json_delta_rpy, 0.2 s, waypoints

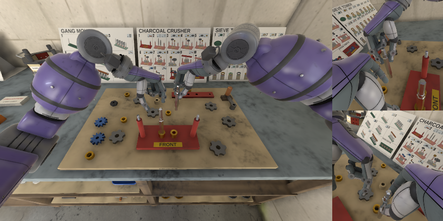R 531 -45 146, -17 30 -94, 88 47 -1, 2, tips 15 35 124, 16 59 125, 6 45 63, -10 43 56. L 491 36 136, -27 -21 -94, -64 76 2, 33, tips 15 -14 124, 15 -80 125, 7 -44 73, -10 -40 65. Base. Head 0 45. Camera 187 0 406, 71 0 -71, 0 -100 0

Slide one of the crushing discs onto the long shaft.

{"right": {"position": {"x": -39.6, "y": 6.5, "z": 8.5}, "rotation": {"roll": 0.2, "pitch": 0.0, "yaw": 1.4}, "grip": 0.00, "thumb": {"thumb_x": 2.1, "thumb_y": 16.1, "thumb_z": -5.5}, "index": {"index_x": 2.3, "index_y": -15.8, "index_z": -5.9}, "middle": {"middle_x": 0.0, "middle_y": 0.0, "middle_z": -0.1}, "ring": {"ring_x": 0.0, "ring_y": -0.4, "ring_z": 0.3}}, "left": {"position": {"x": 51.1, "y": 20.3, "z": -53.6}, "rotation": {"roll": -0.6, "pitch": -0.6, "yaw": -23.7}, "thumb": {"thumb_x": 0.1, "thumb_y": 0.5, "thumb_z": 0.0}, "index": {"index_x": -0.1, "index_y": -0.2, "index_z": 0.0}, "middle": {"middle_x": 0.0, "middle_y": 0.0, "middle_z": 0.7}, "ring": {"ring_x": 0.0, "ring_y": 0.1, "ring_z": 0.8}}, "base": {"forward": -0.3, "left": -0.1, "turn_left": 0.0}, "head": {"pan": -0.3, "tilt": 0.0}}
